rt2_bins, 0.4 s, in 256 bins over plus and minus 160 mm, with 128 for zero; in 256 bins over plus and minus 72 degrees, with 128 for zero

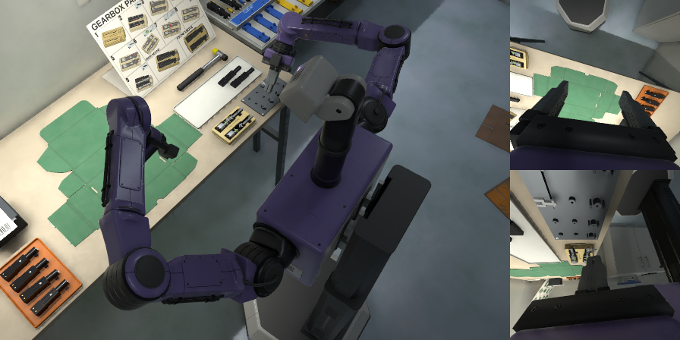R 432 -347 88, -8 70 -71, -99 -16 -4, 1. L 428 189 309, 0 0 -100, 0 100 0, 94. Base. Camera -108 499 1260, 29 -41 -86, -82 -57 0

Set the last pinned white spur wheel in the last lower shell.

0 129 208 114 88 106 203 248 128 128 128 128 128 128 0 128 128 128
